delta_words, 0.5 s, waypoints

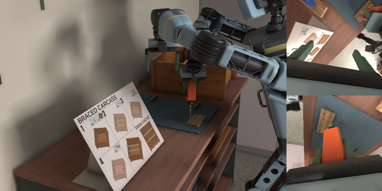R 208 565 1507, -4 94 33, -99 0 -12, 42. L 70 415 1382, 1 100 0, 100 -1 -1, 110. Base. Camera 750, -1 36 93, 100 2 0

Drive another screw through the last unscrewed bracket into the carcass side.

R down 1 close 10 L right 0 B500500500
